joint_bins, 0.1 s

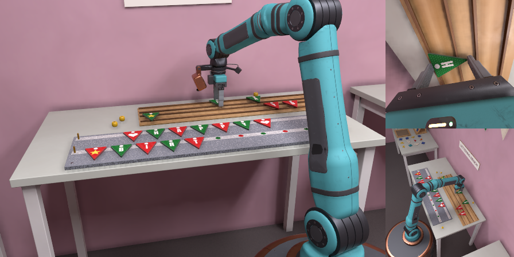R joints -2 12 99 0 69 -74, 761 22 27, 0 0 -100, -97 25 0, 82. Camera -554 694 499, 86 -36 -38, -39 -92 -3

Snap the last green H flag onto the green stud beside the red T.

128 127 127 128 130 128 167
